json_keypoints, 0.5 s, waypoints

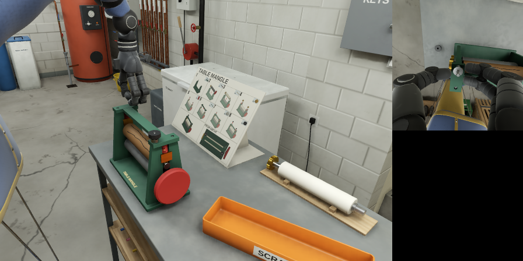R 529 192 227, 0 0 -100, 33 -94 0, 25, tips 0 -25 159, 15 23 160, -15 23 160. Camera 447 -744 581, 29 84 -45, 95 -31 2
{"arm": {"points": [529.5, 191.4, 346.6, 521.5, 213.2, 226.7, 536.4, 170.3, 226.6], "thumb": [0.0, -24.8, 158.5], "index": [15.2, 23.5, 159.9], "middle": [-15.2, 22.9, 160.1]}}

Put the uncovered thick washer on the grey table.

{"arm": {"points": [528.8, 189.8, 339.3, 520.9, 211.6, 219.4, 536.0, 168.4, 219.3], "thumb": [0.0, -24.8, 159.2], "index": [15.2, 23.9, 160.1], "middle": [-15.2, 23.2, 160.3]}}
